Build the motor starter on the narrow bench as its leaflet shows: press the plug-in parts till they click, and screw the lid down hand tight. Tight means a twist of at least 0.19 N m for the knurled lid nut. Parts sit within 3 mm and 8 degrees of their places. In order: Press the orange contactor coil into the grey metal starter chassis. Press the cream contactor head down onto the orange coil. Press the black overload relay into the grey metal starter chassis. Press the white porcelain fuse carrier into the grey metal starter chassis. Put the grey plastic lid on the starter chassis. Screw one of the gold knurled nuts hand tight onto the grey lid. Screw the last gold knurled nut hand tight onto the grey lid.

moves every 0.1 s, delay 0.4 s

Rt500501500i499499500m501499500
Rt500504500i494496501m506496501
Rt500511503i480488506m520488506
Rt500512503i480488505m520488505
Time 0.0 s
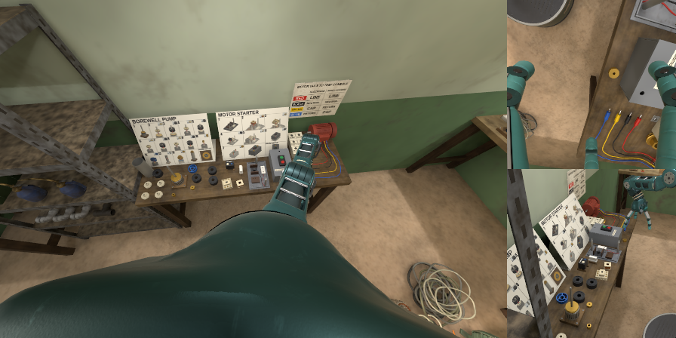C559 R557692345500600500516500599148t500416653i573542653m427542653e534610306

Rt500511502i480488503m520488503
Rt500507501i479488501m521488501
Rt500507500i480488499m520488499
Rt500507500i480488498m520488498
Rt500508499i480489496m520489496
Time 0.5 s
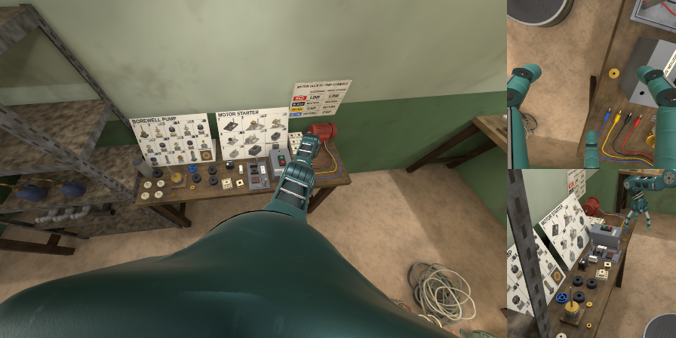C559 R557692345500600500516500599121t500426655i557533657m443533657e534610306

Rt500510498i483490496m517490496
Rt500511497i487492496m513492496
Rt500508498
Ri496498499m504498499
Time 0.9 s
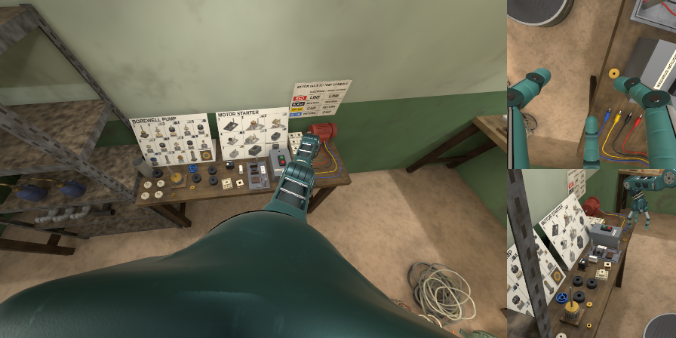C559 R557692345500600500516500599077t500436656i533519657m467519657e534610306

hold
B502500503
B506500512
B513500525
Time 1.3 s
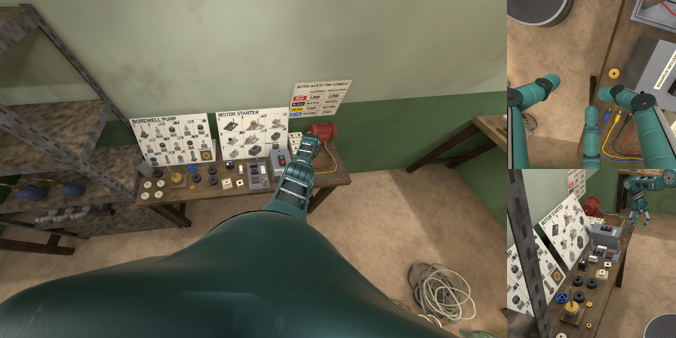C559 R557692345500600500516500599041t500448653i515509653m485509653e534610306

R499501502 B520501538
B525501550
B530502558
B534502565
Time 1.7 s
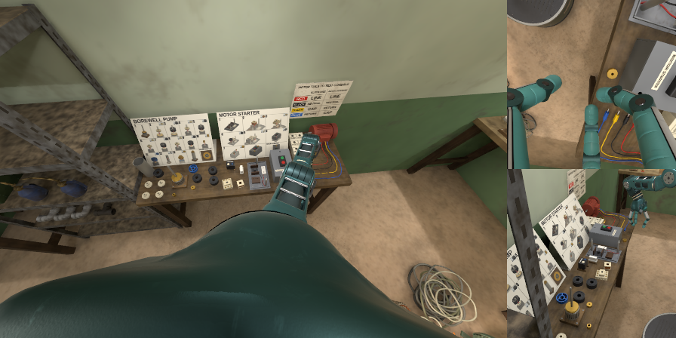C559 R557691345500600500516500599039t500449653i514508652m486508652e534610307

R498500501 B537502571
B539503575
B540503578
B540503576
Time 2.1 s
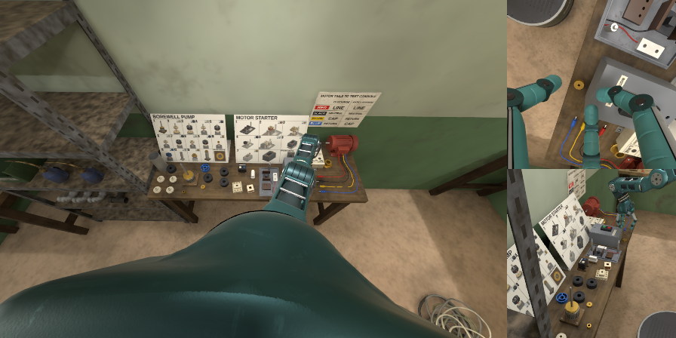C559 R557692345500600500516500599039t500449653i514508652m486508652e532610309

B539503573
B536502568
B532502561
B528502554
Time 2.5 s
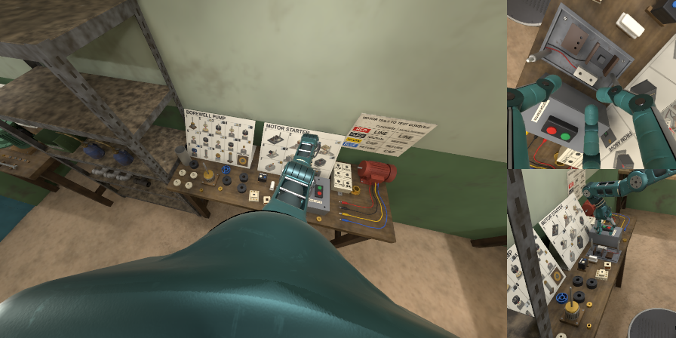C559 R557692345500600500516500599039t500449653i514508652m486508652e531610310

R500498498 B523501545
B517501531
R501500498 B511501520
B504501509
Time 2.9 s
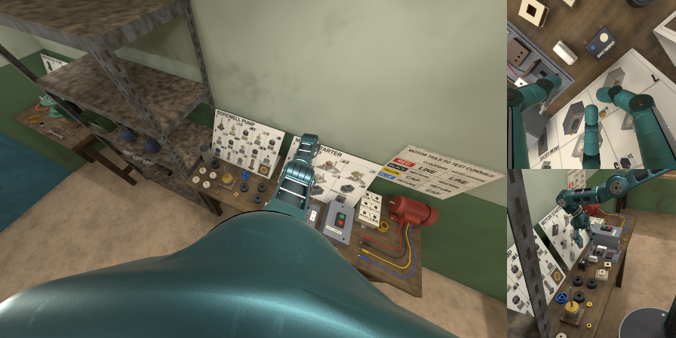C559 R557692345500600500516500599039t500449653i514508652m486508652e534610306

R502499498
hold
hold
hold
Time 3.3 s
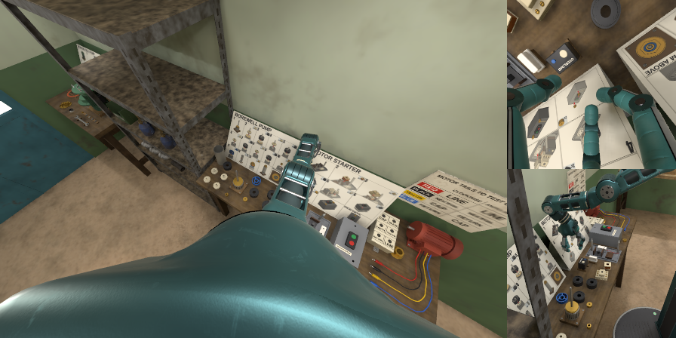C559 R557692345500600500516500599039t500449653i514508652m486508652e534610306

hold
R500501501 B500500500
R500503499501498500500
R499507498502495500500
